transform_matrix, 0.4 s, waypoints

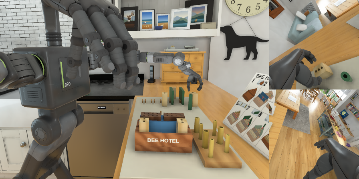R 457 -436 366, 0 0 -100, 97 -24 0, 96, tips 15 -12 123, 21 106 124, 4 106 125, -13 107 122, -28 104 102. L 579 547 127, 0 0 -100, -88 -47 0, 52, tips 15 -14 125, 23 -80 125, 6 -80 125, -10 -40 67, -21 -39 60. Base. Camera 595 -672 404, -32 92 -23, 95 32 -2
right matrix: 0.236 0.972 -0.003 0.457 0.972 -0.236 -0.004 -0.436 -0.004 -0.002 -1.000 0.366; gripper: 0.096; thumb: 0.015 -0.012 0.123; index: 0.021 0.106 0.124; middle: 0.004 0.106 0.125; ring: -0.013 0.107 0.122; little: -0.028 0.104 0.102
left matrix: 0.468 -0.884 -0.002 0.579 -0.884 -0.468 -0.004 0.547 0.003 0.004 -1.000 0.127; gripper: 0.052; thumb: 0.015 -0.014 0.125; index: 0.023 -0.080 0.125; middle: 0.006 -0.080 0.125; ring: -0.010 -0.040 0.067; little: -0.021 -0.039 0.060
base: 0.000 0.000 0.000

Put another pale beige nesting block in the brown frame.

right matrix: 0.236 0.972 -0.003 0.457 0.972 -0.236 -0.003 -0.436 -0.004 -0.002 -1.000 0.366
left matrix: 0.472 -0.881 0.000 0.580 -0.881 -0.472 0.002 0.546 -0.001 -0.001 -1.000 0.099; thumb: 0.015 -0.013 0.125; index: 0.023 -0.080 0.126; middle: 0.006 -0.081 0.126; little: -0.022 -0.039 0.060
